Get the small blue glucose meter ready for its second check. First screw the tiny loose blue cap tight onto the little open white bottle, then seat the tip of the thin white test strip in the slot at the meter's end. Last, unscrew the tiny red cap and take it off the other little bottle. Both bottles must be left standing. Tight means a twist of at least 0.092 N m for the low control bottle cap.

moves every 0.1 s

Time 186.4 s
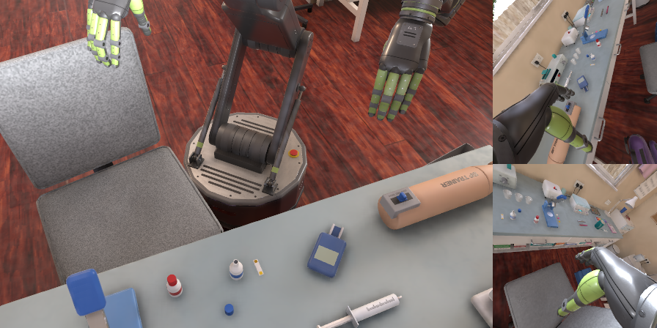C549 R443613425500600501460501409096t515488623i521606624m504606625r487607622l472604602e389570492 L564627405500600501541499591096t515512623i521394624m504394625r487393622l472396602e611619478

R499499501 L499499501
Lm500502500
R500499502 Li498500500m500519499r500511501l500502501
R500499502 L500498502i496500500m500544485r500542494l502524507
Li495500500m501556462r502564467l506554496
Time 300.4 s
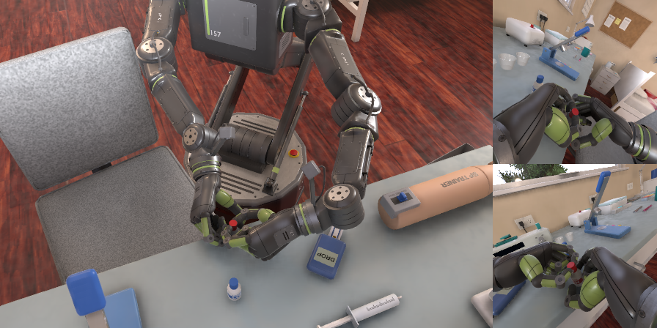C549 R496677355565554447447484417019t517523606i517570607m506544574r490541566l478540559e442652469 L490670358423544546552502585003t517467606i519442608m506455563r490457556l478458551e561656428

hold
Rt500502500i500498500
Rt501505500i501495500
hold
Ri501495500
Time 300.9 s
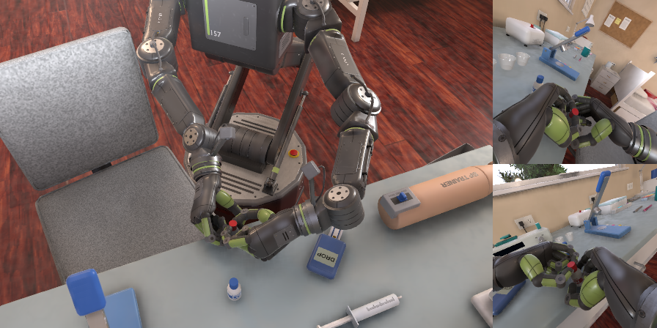C549 R496678355565554447446484417013t517527606i517567608m506543574r490541566l478540559e442652469 L490670357423544546553502585003t517467606i519442608m506455563r490457556l478458551e561656428

Rt500502500i499501500
Ri499502500
Rt500498500i500499500
Rt500501499i501494499m500500499r500500499
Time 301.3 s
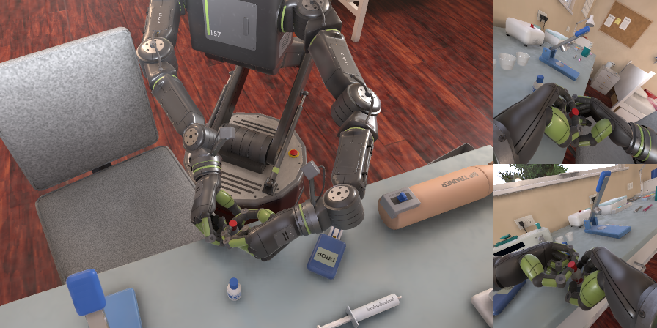C549 R496678355565554447447484417012t517528606i517568608m506543574r490541566l478540559e442652469 L490670357423544546552502585003t517467606i519442608m506455563r490457556l478458551e561656428

Rt501505497i502490496m500500497r500500497l501500498
Rt501510496i502487494m500500497
Rm500500497r500500497l501501497
Rt501510497i502489496m500500497r500500497
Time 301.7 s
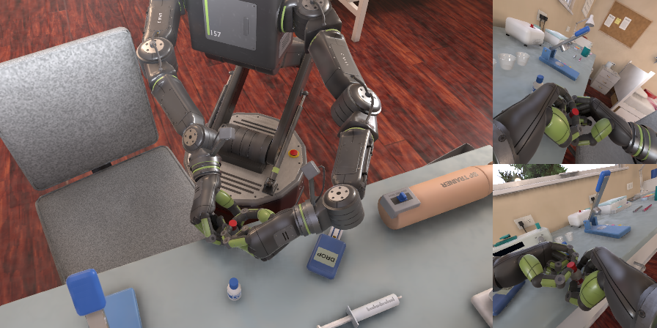C549 R496678355565554447446484417009t518530605i518564607m506543571r490541563l479540557e442652469 L490670358423544546553502585003t517467606i519442608m506455563r490457556l478458551e561656428

Rm500500497l500500498
Rm500500497r500500497l500500498
Rm500500497l500500498
Rt500509495i502488494m500500497r500500497l500501498 Lt501495498
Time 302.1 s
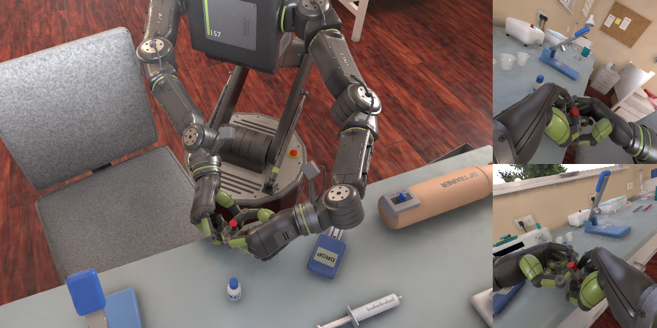C549 R496678355565554447447484417008t518531606i518564608m506544567r490540560l479540554e442652469 L490670357423544546552502585003t517467606i519442608m506455563r490457556l478458551e561656428

Rt502517491i504481489m500500497r500501498l500501498 L499499502t502488494i502515491m500500502r500500501l501500501
Rt503524486i506475483m500501498l500501498 L498499502t503479487i504522483r500500502
Rm500501498r499501499 Lt503475484i505524480m500500501r500500501
Rt503526485i506474483r499501498 Lt504474483i506525479
